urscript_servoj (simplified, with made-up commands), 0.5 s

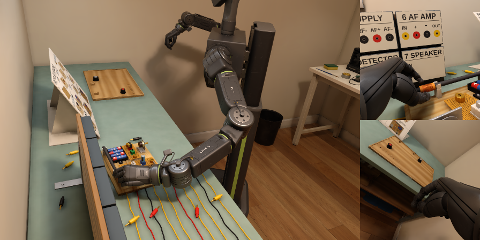R joints 119 104 -104 130 93 -69 3, 378 -359 182, -1 0 -100, 91 42 -1, 0, tips 13 48 98, 21 39 102, 3 40 100, -8 36 46, -18 35 42. L joints -48 54 50 65 -24 43 120, 315 697 48, 71 -29 -64, -67 -55 -50, 12, tips 13 -22 105, 13 -57 106, 6 -37 57, -8 -34 51, -18 -33 46. Torso joints 646. Base. Camera 39 1409 679, 12 -87 -48, -98 -18 8
right: servoj([2.0827, 1.8078, -1.8106, 2.2624, 1.6198, -1.2037, 0.0485])
right: rq_move(255)
right: set_thumb([0.013, 0.048, 0.098])
right: set_index([0.021, 0.039, 0.102])
right: set_middle([0.003, 0.040, 0.100])
right: set_ring([-0.008, 0.036, 0.046])
right: set_little([-0.018, 0.035, 0.042])
left: servoj([-0.8324, 0.9373, 0.8653, 1.1406, -0.4140, 0.7506, 2.1015])
left: rq_move(217)
left: set_thumb([0.013, -0.022, 0.105])
left: set_index([0.013, -0.057, 0.106])
left: set_middle([0.006, -0.037, 0.057])
left: set_ring([-0.008, -0.034, 0.051])
left: set_little([-0.018, -0.033, 0.046])
set_torso([0.646])
set_base([0.000, 0.000, 0.0000])

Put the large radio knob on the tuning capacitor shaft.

right: set_thumb([0.009, 0.034, 0.104])
right: set_index([0.023, 0.044, 0.104])
right: set_middle([0.004, 0.047, 0.103])
right: set_ring([-0.009, 0.035, 0.050])
right: set_little([-0.018, 0.034, 0.045])
left: servoj([-0.9743, 0.9421, 1.0204, 1.2282, -0.4464, 0.7388, 2.2137])
left: set_middle([0.006, -0.037, 0.062])
left: set_ring([-0.008, -0.033, 0.055])
left: set_little([-0.017, -0.033, 0.050])
set_base([0.000, 0.000, 0.0003])
